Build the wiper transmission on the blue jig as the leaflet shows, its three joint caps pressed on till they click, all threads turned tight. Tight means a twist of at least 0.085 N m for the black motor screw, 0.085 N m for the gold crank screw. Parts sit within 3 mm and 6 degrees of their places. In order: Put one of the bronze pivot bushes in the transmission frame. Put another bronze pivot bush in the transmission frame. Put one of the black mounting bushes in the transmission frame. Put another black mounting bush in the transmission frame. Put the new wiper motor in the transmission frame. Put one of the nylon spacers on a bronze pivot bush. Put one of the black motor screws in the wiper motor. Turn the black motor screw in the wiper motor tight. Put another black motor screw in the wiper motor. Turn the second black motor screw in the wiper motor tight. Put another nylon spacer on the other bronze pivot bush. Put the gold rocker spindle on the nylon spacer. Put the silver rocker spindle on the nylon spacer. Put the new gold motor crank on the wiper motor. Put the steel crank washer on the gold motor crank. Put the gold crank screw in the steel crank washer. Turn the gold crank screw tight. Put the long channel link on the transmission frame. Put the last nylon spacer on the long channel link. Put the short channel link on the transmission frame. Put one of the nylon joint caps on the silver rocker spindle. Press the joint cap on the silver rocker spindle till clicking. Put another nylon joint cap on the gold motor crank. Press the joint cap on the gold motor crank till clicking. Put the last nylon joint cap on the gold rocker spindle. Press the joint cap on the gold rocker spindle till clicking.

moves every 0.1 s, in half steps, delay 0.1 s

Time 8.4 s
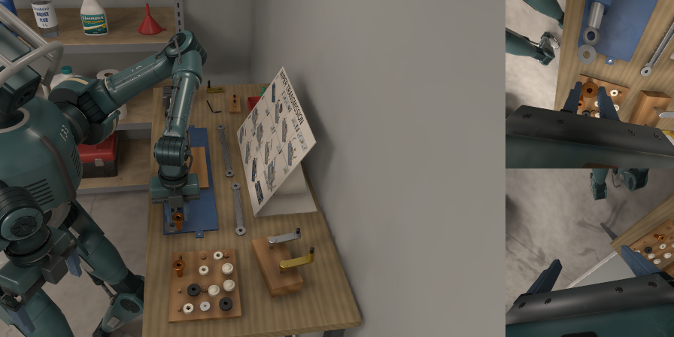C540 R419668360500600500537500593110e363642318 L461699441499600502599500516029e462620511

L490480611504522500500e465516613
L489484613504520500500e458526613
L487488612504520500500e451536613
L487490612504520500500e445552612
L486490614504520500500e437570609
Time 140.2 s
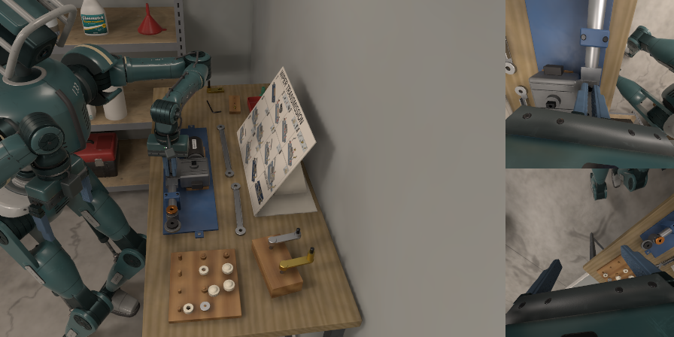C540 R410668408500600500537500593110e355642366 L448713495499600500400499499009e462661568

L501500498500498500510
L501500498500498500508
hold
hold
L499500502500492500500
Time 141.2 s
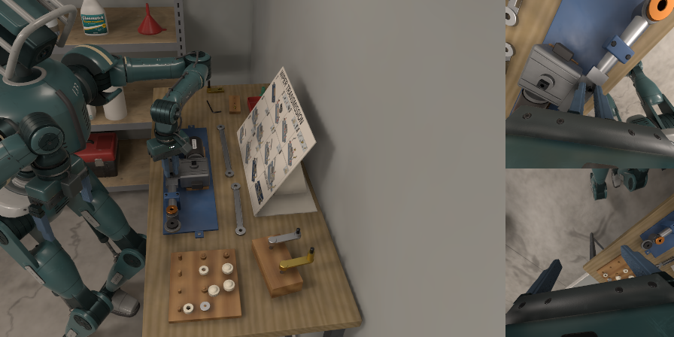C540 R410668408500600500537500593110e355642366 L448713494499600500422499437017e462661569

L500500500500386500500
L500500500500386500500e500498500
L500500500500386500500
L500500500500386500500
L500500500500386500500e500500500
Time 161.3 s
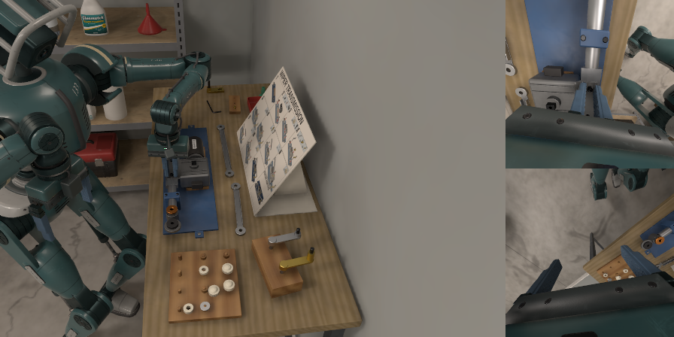C540 R410668408500600500537500593110e355642366 L448713494500600499400500500018e462662568

L499500502500492500500e499492497
L500500500500456500500
L500500500500416500500
L500500500500396500500
L500500500500394500500
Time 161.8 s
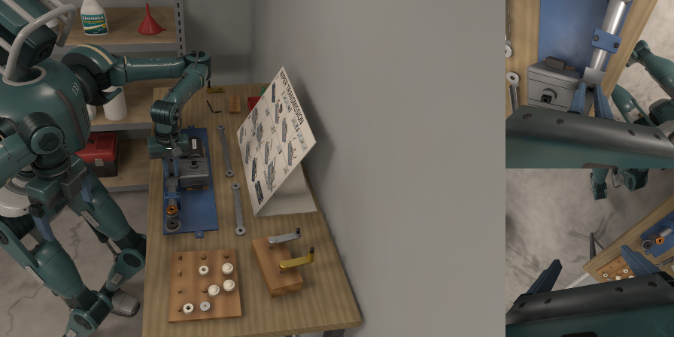C540 R410668408500600500537500593110e355642366 L448713494500600499405500468017e462661569

L500500500500392500500e501498503
L500500500500392500500
L500500500500394500500
L500500500500394500500
L500500500500392500500
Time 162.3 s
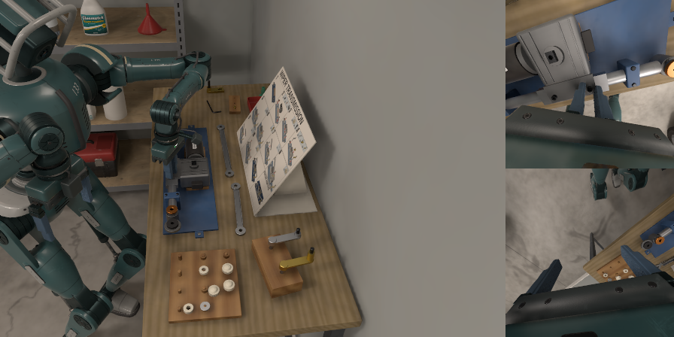C540 R410668408500600500537500593110e355642366 L448713494500600500476500403017e462662568

L500500500500392500500e501496503
L500500500500394500500
L500500500500394500500
L500500500500394500500
L500500500500394500500
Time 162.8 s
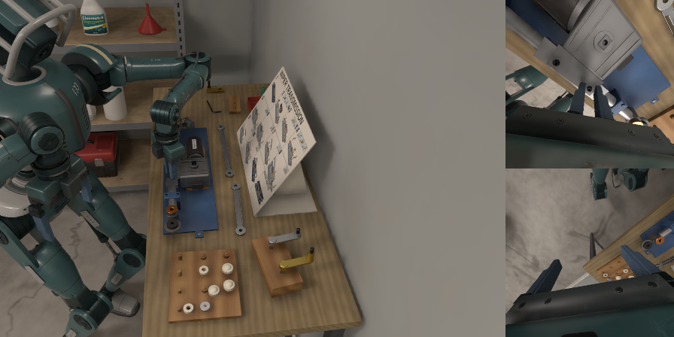C540 R410668408500600500537500593110e355642366 L448713495500600500569500427017e462662568

L500500500499392502500e499500502
L500500500500396500500
L500500500500416500500
L498500499500440500483
L500500500500466500500
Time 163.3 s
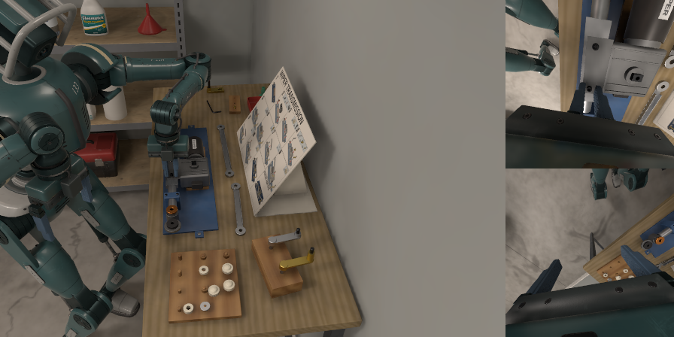C540 R410668408500600500537500593110e354642366 L448713495500600500600500506017e462662568

hold
hold
L500502500500508500500
L500502500500546500500
L500502500500586500500e501494503
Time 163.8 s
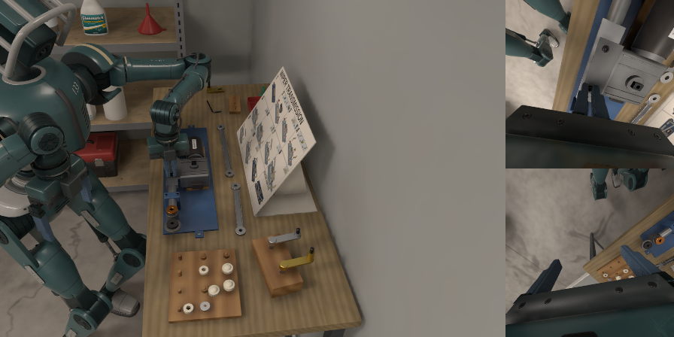C540 R410668408500600500537500593110e354642366 L448713494500600500597500525008e462663568

L502502501500604500500
L502502501500606500500
L502502501500606500500
L502502501500606500500
L502502501500608500500e500494500
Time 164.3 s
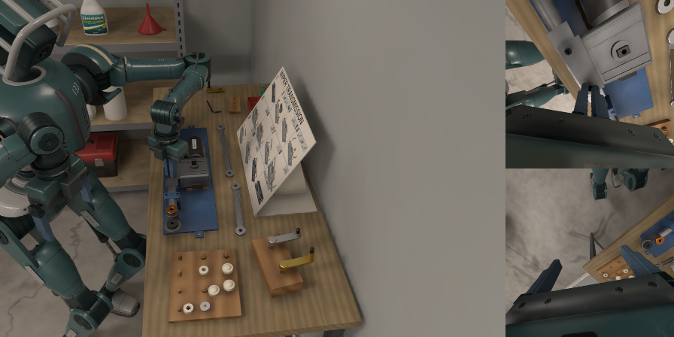C540 R410668408500600500537500593110e355642366 L448713494499600500580500439008e462662568

L502502501500608500500
L502502501500608500500
L502502501500606500500
L503502499498606499500e499496497
L503502499498606499500
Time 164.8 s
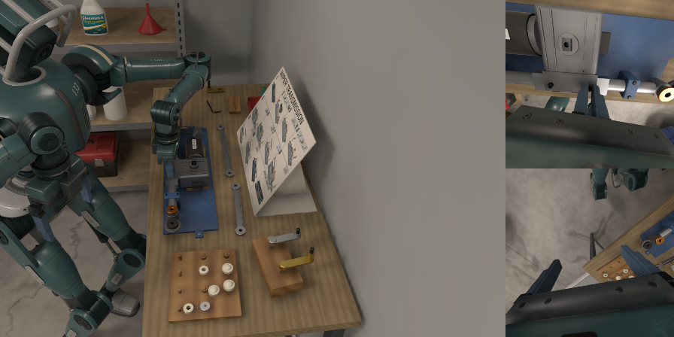C540 R410668408500600500537500593110e355642366 L448713494499600500491500400008e462662568

L503502499498608499500
L503502499501608498500
L503502499501606498500e501494498
L501502498500602500500
L501502498498584499500
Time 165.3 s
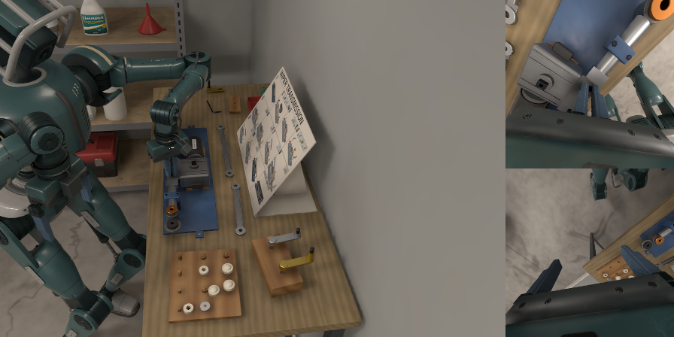C540 R410668408500600500537500593110e355642366 L448713495500600500412500453008e462661568

L501502498498562499500
L501502498500534500500
hold
hold
L501502498500500500510
